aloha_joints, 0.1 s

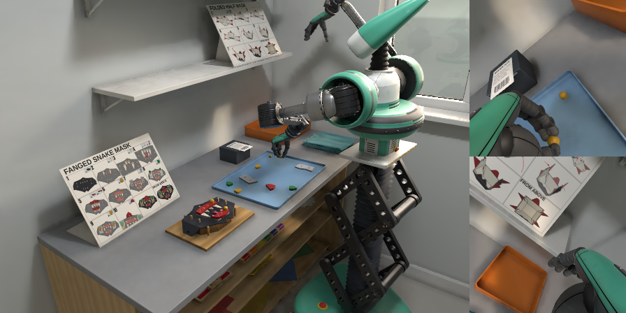R joints 106 53 -53 80 -104 104 -164, 509 -335 569, 0 0 -100, 99 10 0, 96, tips 15 -12 123, 21 106 124, 4 106 125, -13 107 122, -28 104 102. L joints 75 18 -106 95 32 -76 103, 465 -14 51, 1 0 -100, -99 -16 -1, 8, tips 15 -34 124, 24 -56 125, 7 -58 125, -10 -40 60, -21 -40 54. Torso joints 351. Base. Camera -637 1414 827, 65 -65 -40, -71 -70 -2
[1.302, 0.321, -1.850, 1.663, 0.557, -1.325, 1.803, 0.08, 0.015, -0.034, 0.124, 0.024, -0.056, 0.125, 0.007, -0.058, 0.125, -0.010, -0.040, 0.060, -0.021, -0.040, 0.054, 1.848, 0.929, -0.930, 1.391, -1.809, 1.809, -2.863, 1.00, 0.015, -0.012, 0.123, 0.021, 0.106, 0.124, 0.004, 0.106, 0.125, -0.013, 0.107, 0.122, -0.028, 0.104, 0.102, 0.351, 0.000, 0.000, 0.000]

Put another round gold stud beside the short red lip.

[1.342, 0.462, -1.861, 1.826, 0.559, -1.360, 1.829, 0.00, 0.016, -0.048, 0.120, 0.022, -0.049, 0.123, 0.006, -0.051, 0.122, -0.010, -0.041, 0.057, -0.021, -0.040, 0.054, 1.845, 0.931, -0.930, 1.395, -1.808, 1.807, -2.861, 1.00, 0.015, -0.012, 0.123, 0.021, 0.106, 0.124, 0.004, 0.106, 0.125, -0.013, 0.107, 0.122, -0.028, 0.104, 0.102, 0.353, 0.000, 0.000, 0.000]
